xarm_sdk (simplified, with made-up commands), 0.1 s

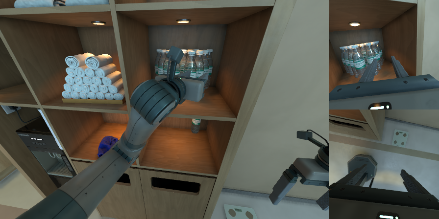R 383 -385 1074, 0 0 -100, 0 -100 0, 128. L 596 -62 1402, 90 -44 0, -44 -90 0, 53. Base. Head 6 29. Camera 145 6 1509, 87 9 -48, 10 -99 0
right.set_servo_cartesian([382.8, -384.7, 1073.6, 179.8, 0.1, -0.1])
right.set_gripper_position(850)
left.set_servo_cartesian([595.6, -61.9, 1402.2, -174.5, -89.8, -31.5])
left.set_gripper_position(351)
base.move(0.0, 0.0, 0.0)
head.move(5.8, 28.7)

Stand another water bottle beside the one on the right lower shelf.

right.set_servo_cartesian([382.7, -384.6, 1073.6, 179.8, 0.1, -0.1])
left.set_servo_cartesian([647.3, -16.8, 1435.1, -171.2, -89.7, -29.8])
